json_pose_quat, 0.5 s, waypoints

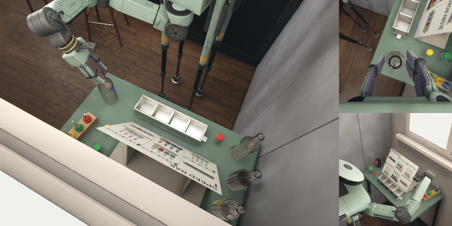R 656 -99 204, -19 38 -91, 90 44 0, 54. Base. Camera 932 362 847, -40 -20 -90, -54 84 5
{"arm": {"position": [0.656, -0.099, 0.204], "rotation": [0.183, -0.518, -0.828, -0.113], "gripper": 0.054}, "base": [0.000, 0.000, 0.000]}

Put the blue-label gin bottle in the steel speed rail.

{"arm": {"position": [0.656, -0.099, 0.202], "rotation": [0.183, -0.519, -0.827, -0.115], "gripper": 0.000}}
